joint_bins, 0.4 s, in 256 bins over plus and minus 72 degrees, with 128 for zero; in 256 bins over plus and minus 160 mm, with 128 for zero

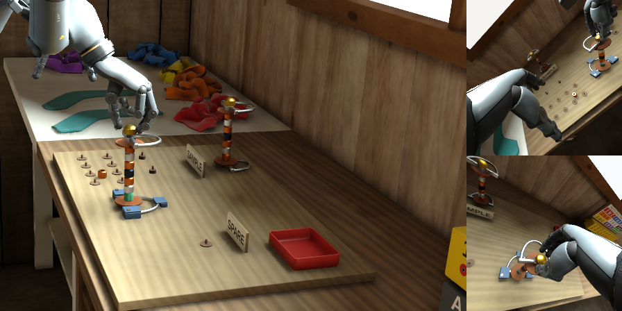R joints 133 31 -113 113 93 -69 129, 518 52 197, -1 0 -100, 88 -47 -1, 28, tips 17 25 123, 26 69 125, 6 69 125, -13 40 67. L joints 14 39 16 144 52 -115 23, 441 301 240, -1 0 -100, -99 16 1, 96, tips 17 13 122, 29 -106 123, 6 -107 125, -18 -107 121. Torso joints 670. Base. Camera 116 -1359 630, 39 87 -32, 92 -39 7

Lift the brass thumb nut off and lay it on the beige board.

121 105 133 87 169 92 168 73 128 128 128 128 128 128 128 128 128 128 128 128 128 128 128 128 128 128 128 255 128 128 128 128 128 128 128 128 128 128 128 128 129 128 128 128
